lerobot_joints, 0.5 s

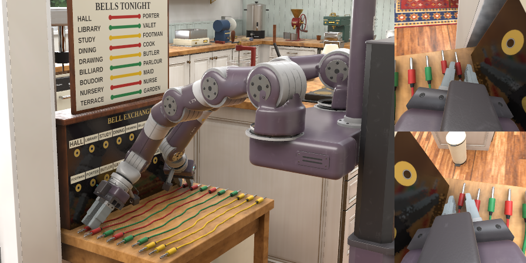R joints -13 98 -2 50 115 -51 -47, 600 -229 18, 24 -67 -71, -94 -33 -1, 27. L joints -13 97 3 41 119 -54 -51, 601 227 19, 21 68 -70, 95 -32 -2, 27. Torso joints 826. Base. Camera -532 1380 646, 55 -81 -22, -83 -56 1
{"right_j1.pos": -12.6, "right_j2.pos": 97.6, "right_j3.pos": -2.5, "right_j4.pos": 49.6, "right_j5.pos": 115.4, "right_j6.pos": -51.0, "right_j7.pos": -46.8, "right_grip.pos": 29, "left_j1.pos": -13.0, "left_j2.pos": 97.0, "left_j3.pos": 3.3, "left_j4.pos": 41.0, "left_j5.pos": 119.0, "left_j6.pos": -54.2, "left_j7.pos": -51.3, "left_grip.pos": 28, "t1.pos": 825.6, "forward.pos": 0.0, "left.pos": 0.0, "turn_left.pos": 0.0}

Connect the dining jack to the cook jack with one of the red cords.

{"right_j1.pos": -12.6, "right_j2.pos": 97.9, "right_j3.pos": -2.6, "right_j4.pos": 49.3, "right_j5.pos": 115.7, "right_j6.pos": -51.2, "right_j7.pos": -47.2, "right_grip.pos": 0, "left_j1.pos": -13.0, "left_j2.pos": 97.2, "left_j3.pos": 3.1, "left_j4.pos": 40.9, "left_j5.pos": 119.3, "left_j6.pos": -54.3, "left_j7.pos": -51.6, "left_grip.pos": 1, "t1.pos": 825.4, "forward.pos": -0.1, "left.pos": 0.0, "turn_left.pos": 0.0}
